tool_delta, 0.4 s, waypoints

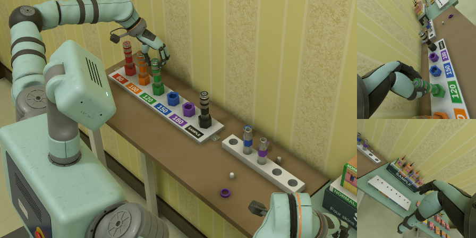R 207 908 633, 0 100 0, 82 0 57, 81, tips 13 -10 103, 18 89 104, 3 90 105. L -127 1112 1475, -1 100 1, -97 -1 25, 20, tips 14 -22 104, 20 -55 105, 5 -55 105. Base. Camera 1237, -3 67 74, 100 5 0

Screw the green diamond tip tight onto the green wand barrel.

R500500500 L500498499501500578485t500490498i500504499m500505499 B500500500
